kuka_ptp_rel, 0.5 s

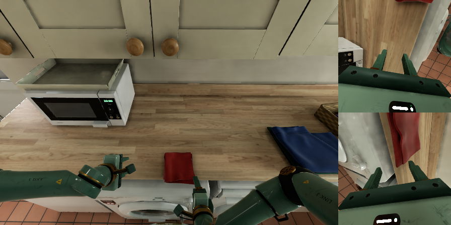R joints 44 22 -128 103 15 -114 74, 290 -113 919, 82 0 -58, 58 1 82, 74. L joints 46 55 -96 128 27 -76 23, 346 182 1014, 56 -15 -81, -82 0 -57, 43. Torso joints 544. Base. Head 0 46. Camera 99 0 1583, 70 0 -72, 0 -100 0

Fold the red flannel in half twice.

R: PTP_REL {A1 2.27, A2 -1.36, A3 0.24, A4 -3.16, A5 0.44, A6 5.17, A7 -1.91}
R: GRIP(67.1)
